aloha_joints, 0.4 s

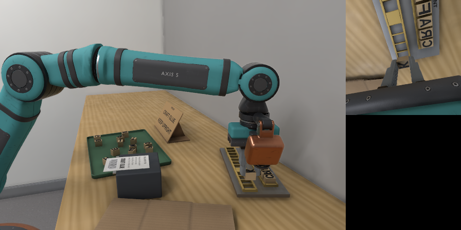R joints 35 31 65 0 84 84, 797 -512 886, 0 0 -100, 88 -48 0, 25. Base. Camera 376 -931 1191, 43 86 -27, 89 -45 -2
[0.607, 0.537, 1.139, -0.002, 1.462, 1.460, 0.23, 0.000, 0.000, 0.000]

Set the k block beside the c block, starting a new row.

[0.605, 0.537, 1.189, -0.001, 1.406, 1.454, 0.00, 0.000, 0.000, 0.000]
